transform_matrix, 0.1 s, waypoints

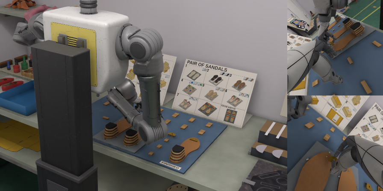R 445 39 54, 0 -1 -100, 100 0 0, 7, tips 17 34 122, 18 67 124, 7 48 68, -11 47 60. L 441 236 118, 0 0 -100, 0 100 0, 75, tips 11 -5 134, 26 -96 136, 7 -96 136, -11 -44 71. Base. Camera -1088 -948 989, 78 48 -41, 53 -85 3
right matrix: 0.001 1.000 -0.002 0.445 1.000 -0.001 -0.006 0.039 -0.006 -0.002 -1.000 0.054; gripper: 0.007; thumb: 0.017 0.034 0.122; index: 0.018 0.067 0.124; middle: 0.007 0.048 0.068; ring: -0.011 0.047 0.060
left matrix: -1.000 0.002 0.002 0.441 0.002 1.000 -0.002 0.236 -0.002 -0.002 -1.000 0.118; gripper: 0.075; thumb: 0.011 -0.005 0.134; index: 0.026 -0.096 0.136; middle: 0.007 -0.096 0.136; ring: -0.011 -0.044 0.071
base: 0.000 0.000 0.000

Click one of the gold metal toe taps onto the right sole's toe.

right matrix: -0.001 1.000 -0.001 0.452 1.000 0.001 0.000 0.062 0.000 -0.001 -1.000 0.046; gripper: 0.000; thumb: 0.018 0.042 0.120; index: 0.019 0.058 0.120
left matrix: -1.000 0.002 0.002 0.441 0.002 1.000 -0.001 0.236 -0.002 -0.001 -1.000 0.118; middle: 0.007 -0.097 0.136
